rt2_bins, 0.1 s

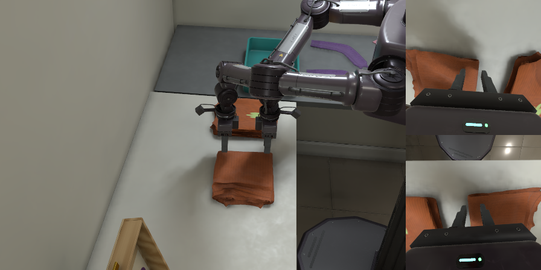R 407 113 56, -4 10 -99, -36 93 11, 32. L 543 166 56, -4 10 -99, 36 -93 -11, 37. Base. Camera 44 1364 1245, 33 -67 -66, -90 -43 -1

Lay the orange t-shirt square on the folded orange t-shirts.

0 128 128 123 129 128 128 184 128 128 123 128 128 128 176 128 128 128
